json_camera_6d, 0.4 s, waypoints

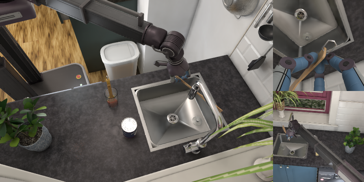R 203 -58 891, 31 44 85, 68 -72 12, 0, tips 0 -9 147, 5 5 146, -5 5 145. Camera 1794, 1 -50 -87
{"arm": {"position": [0.203, -0.058, 0.891], "rotation": [-0.665, -0.538, 0.518, 0.681, -0.721, 0.125], "gripper": 0.000, "thumb": [0.000, -0.009, 0.147], "index": [0.005, 0.005, 0.146], "middle": [-0.005, 0.005, 0.145]}}

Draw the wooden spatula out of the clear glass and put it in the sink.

{"arm": {"position": [0.201, -0.012, 0.971], "rotation": [-0.667, -0.544, 0.509, 0.686, -0.715, 0.135], "gripper": 0.029, "thumb": [0.000, 0.016, 0.130], "index": [-0.023, -0.013, 0.121], "middle": [0.022, -0.013, 0.122]}}
